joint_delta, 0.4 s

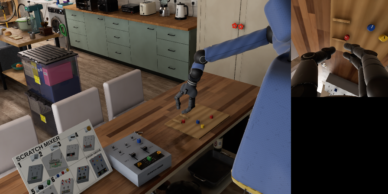R joints 97 59 -113 106 -54 -5 -50, 787 -373 115, 27 18 -95, -96 -5 -28, 22, tips 0 -23 176, 15 22 178, -15 22 178. Torso joints 876. Base. Camera -265 1044 1087, 62 -64 -45, -73 -68 -5

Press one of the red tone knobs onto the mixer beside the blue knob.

R492396470388377568524499t500500500m500500500 B500500500
